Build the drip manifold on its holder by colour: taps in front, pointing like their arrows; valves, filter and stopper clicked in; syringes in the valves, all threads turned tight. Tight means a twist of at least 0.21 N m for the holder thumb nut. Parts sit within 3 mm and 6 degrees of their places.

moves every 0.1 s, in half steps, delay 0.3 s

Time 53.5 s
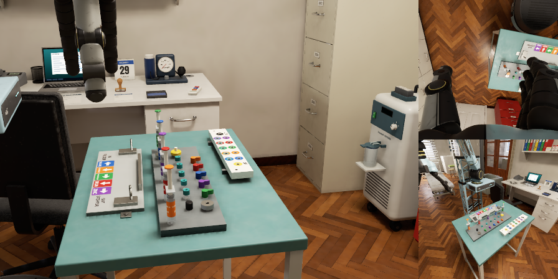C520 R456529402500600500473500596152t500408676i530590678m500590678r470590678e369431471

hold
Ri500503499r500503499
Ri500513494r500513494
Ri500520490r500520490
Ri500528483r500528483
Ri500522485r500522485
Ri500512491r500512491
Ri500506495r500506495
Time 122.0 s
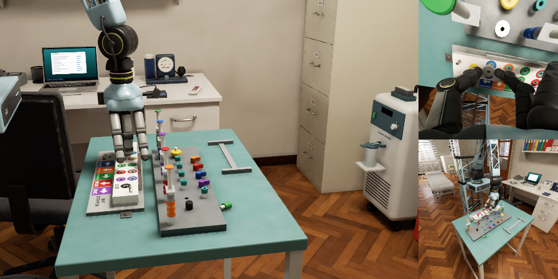C520 R440602524499600500529501404024t500476677i530622659m500523679r470625657e392428529

Ri500496503r500492506
R500492500r500492506
R499482503i500498501r500492505
R496468512500498500500i500498501r500493505
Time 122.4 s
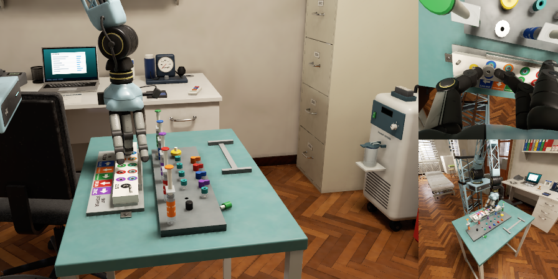C520 R440602524499600500529501404023t500476676i530615666m500522678r470618663e392428529

R493460528i500497502r500494503
R488468554500498500500i500495503r500495503
R482486571500496500500
R483500562i500496502r500496502
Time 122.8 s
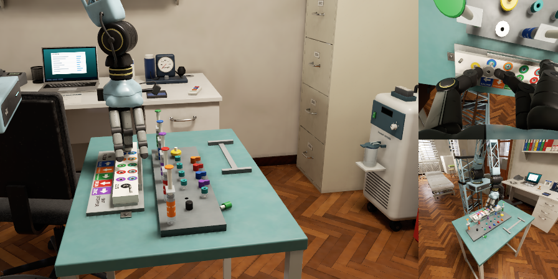C520 R440598525500600500530501405023t500477676i530611668m500522678r470607670e386425531

R489506540500498500500i500496502
R494506519
R498506507i500496502
hold
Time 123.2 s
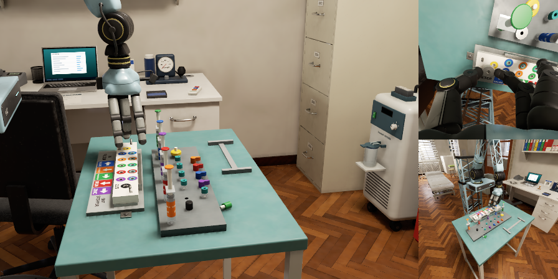C520 R436595538500600500532500405023t500477676i530605671m500522678r470602673e382424536

hold
hold
hold
hold
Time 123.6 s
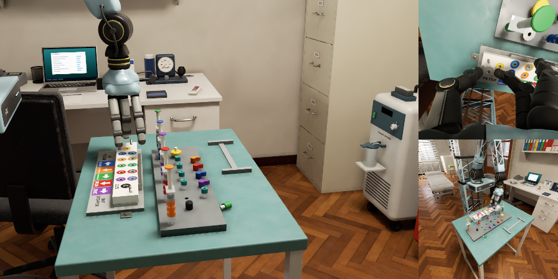C520 R436596539500600500532500405023t500477676i530602673m500522678r470601674e383424537

R507500502
R515502505
R517506506
R513506506
R507504502
hold
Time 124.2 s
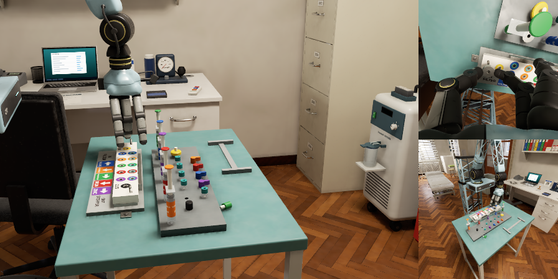C520 R438596540500600500532500405023t500477676i530601673m500522678r470601674e385425537

R500500500
hold
hold
R500502500
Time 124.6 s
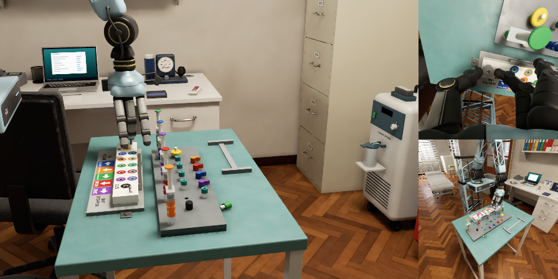C520 R439597540500600500532500405023t500477676i530601673m500522678r470601674e386426538

R500504500
R500504500
R500504500
hold
R500504500
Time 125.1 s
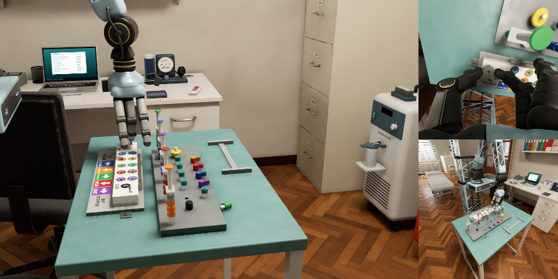C520 R439598541500600500532500405023t500477676i530601673m500522678r470601674e386426538

R500504500
R500506500
R500506500
R499508498
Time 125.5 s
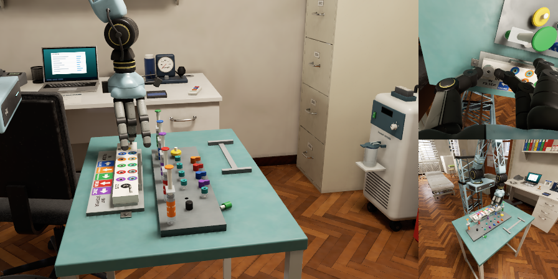C520 R439599541500600500532500405023t500477676i530601673m500522678r470601674e387427538

R499510498
R500510500
R500506500
hold
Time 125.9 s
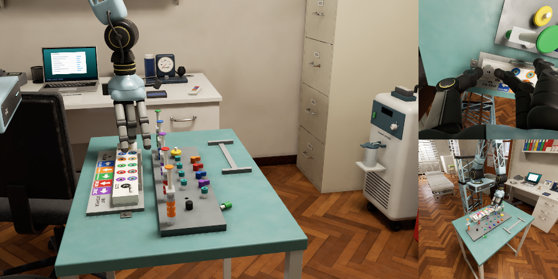C520 R439601540500600500532500405023t500477676i530601673m500522678r470601674e389427538

R500500500
hold
R500500500500504500500
R500500500500526500500
R502500499500552500500
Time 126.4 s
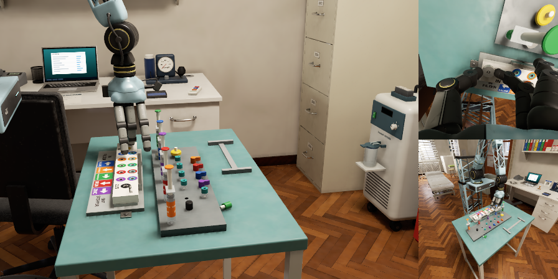C520 R439601540500600500532500405023t500476676i530601673m500522678r470601674e390428538

R500500500500580500500
R500500500500602500500
R500500500500612500500
R500500500500612500500
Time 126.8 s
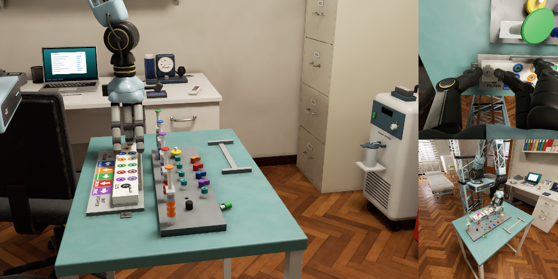C520 R439601541500600500506500400023t500476676i530601673m500522678r470601674e389428540

R500500500500612500500
R500500500500608500500
R500500500498592501500
R500500500498570501500e498508529
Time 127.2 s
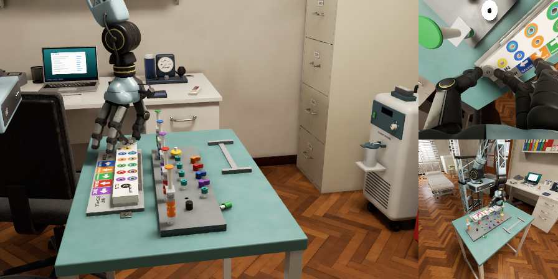C520 R439601541500600501424501434023t500476676i530601673m500522678r470601674e387429552

R499500498500538500500
hold
hold
hold
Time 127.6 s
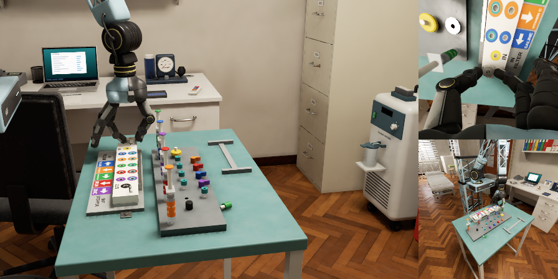C520 R439601541500600500402500480023t500476676i530601673m500522678r470601674e387431558

R500500500500500500500
hold
hold
hold
